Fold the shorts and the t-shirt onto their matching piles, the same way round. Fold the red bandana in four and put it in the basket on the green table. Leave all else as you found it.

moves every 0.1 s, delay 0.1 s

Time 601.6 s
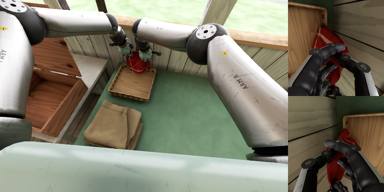C557 R508628408514584553479555419000t500494642i523487640m500511649r477498644e543546314 L475628416514584553521445581000t500505642i523510640m500490649r477506643e423537322 E505557

R499511487499500501500 L498511488
R498511485 L498510486499499501500
R499510485499500500500 L497510486
R499510486498500500500 L497510486498500500500
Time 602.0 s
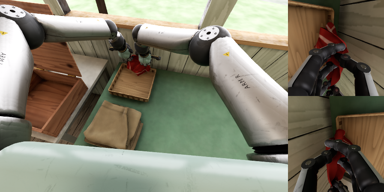C557 R507634403513584552479554418000t500494642i523487640m500511649r477498644e546548315 L475633412513584552521446582000t500505642i523510640m500490649r477506643e421539322 E505557

R498510487498500501500 L497511487498500500500
R498510487498500501500 L497511488498500501500
R499511487497500501500 L497511488498500501500
R499511486497500501500 L498510487497500501500
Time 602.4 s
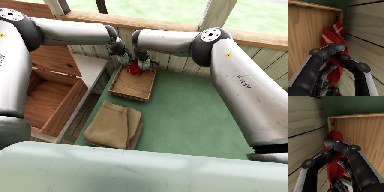C557 R505638398512586550478551417000t500494642i523487640m500511649r477498644e548549315 L473639406512586550521449583000t500505642i523510640m500490649r477506643e418541321 E505557

R499510486497500501500 L498510488
R499509489 L498509489498500500500
R499508491498500500500 L498508490498500500500
R500506492 L499506493498500501500
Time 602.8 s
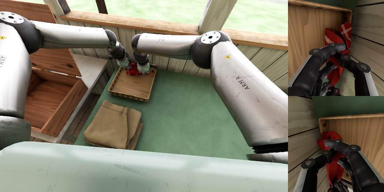C557 R504643394511588546478548415000t500494642i523487640m500511649r477498644e549551315 L472643402512587547522451585000t500505642i523510640m500490649r477506643e417543321 E505557

R501503494 L500503495
hold
L500499498
hold
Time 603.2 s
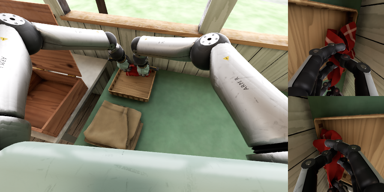C557 R504646391511589545478546414000t500494642i523487640m500511649r477498644e549552315 L472646400511588545522453586000t500505642i523510640m500490649r477506643e417543321 E505557

hold
R500501496499500501500 L500501497499500500500
R500503494 L499503495
R499505492498501501500 L498505492498500500500
R499506490498501501500 L498506490498500500500
